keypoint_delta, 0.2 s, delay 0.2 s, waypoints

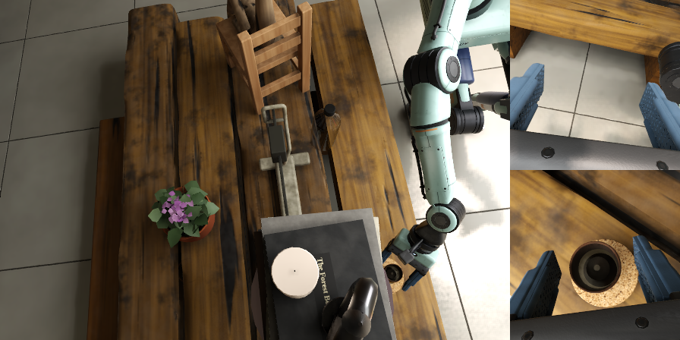R 228 1000 85, -39 78 -49, -78 0 62, 72. L 693 938 366, -90 42 -14, -15 0 99, 94. Camera 1100, -11 93 35, 99 12 0

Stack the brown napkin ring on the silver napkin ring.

R504485505501500499500500498 L500500500
